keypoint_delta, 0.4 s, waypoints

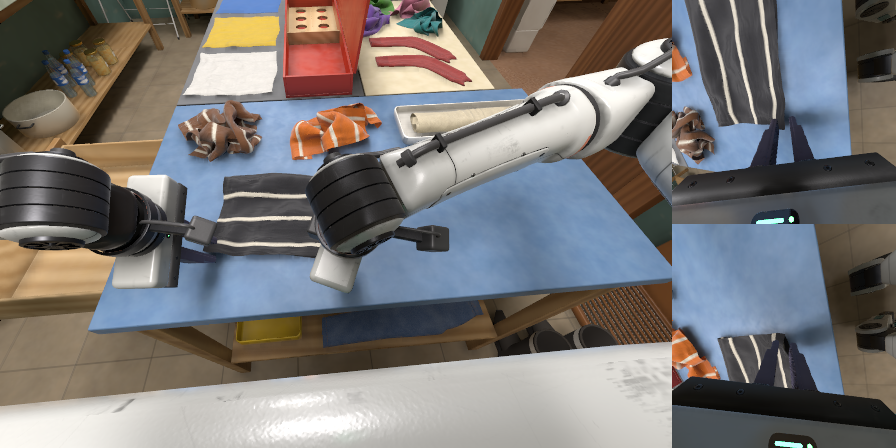R 13 410 223, 0 94 35, -33 33 -88, 20. L -218 411 226, -1 94 35, 3 35 -94, 20. Base. Head -5 56. Camera 1253, 0 83 56, 100 0 0

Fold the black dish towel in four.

R520460521510516464490505461 L476461512503506457494516469
